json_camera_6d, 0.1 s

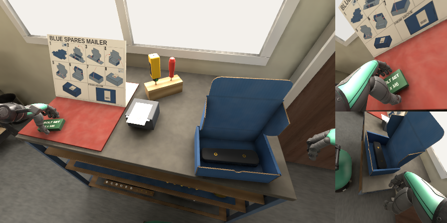R 440 139 411, 12 76 64, -63 -43 64, 42, tips 15 18 124, 21 75 126, 4 75 125, -12 76 122, -28 77 109. L -508 51 653, 2 68 74, 7 73 -68, 73, tips 15 -2 125, 21 -91 126, 4 -90 126, -12 -91 122, -28 -92 108. Base. Head 8 41. Camera 1303, -2 -67 -74
{"right": {"position": [0.440, 0.139, 0.411], "rotation": [-0.764, 0.480, -0.432, -0.634, -0.433, 0.641], "gripper": 0.042, "thumb": [0.015, 0.018, 0.124], "index": [0.021, 0.075, 0.126], "middle": [0.004, 0.075, 0.125], "ring": [-0.012, 0.076, 0.122], "little": [-0.028, 0.077, 0.109]}, "left": {"position": [-0.508, 0.051, 0.653], "rotation": [0.997, -0.069, 0.035, 0.074, 0.734, -0.675], "gripper": 0.073, "thumb": [0.015, -0.002, 0.125], "index": [0.021, -0.091, 0.126], "middle": [0.004, -0.090, 0.126], "ring": [-0.012, -0.091, 0.122], "little": [-0.028, -0.092, 0.108]}, "base": [0.000, 0.000, 0.000], "head": [0.139, 0.720]}

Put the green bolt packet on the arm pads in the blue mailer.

{"right": {"position": [0.440, 0.139, 0.411], "rotation": [-0.764, 0.480, -0.432, -0.634, -0.433, 0.641], "gripper": 0.042, "thumb": [0.015, 0.018, 0.124], "index": [0.021, 0.076, 0.125], "middle": [0.004, 0.076, 0.125], "ring": [-0.012, 0.076, 0.122], "little": [-0.028, 0.078, 0.109]}, "left": {"position": [-0.508, 0.056, 0.658], "rotation": [0.997, -0.068, 0.036, 0.075, 0.735, -0.674], "gripper": 0.069, "thumb": [0.015, -0.004, 0.125], "index": [0.021, -0.089, 0.126], "middle": [0.004, -0.089, 0.125], "ring": [-0.012, -0.090, 0.122], "little": [-0.027, -0.092, 0.109]}, "base": [0.000, 0.000, 0.000], "head": [0.139, 0.718]}
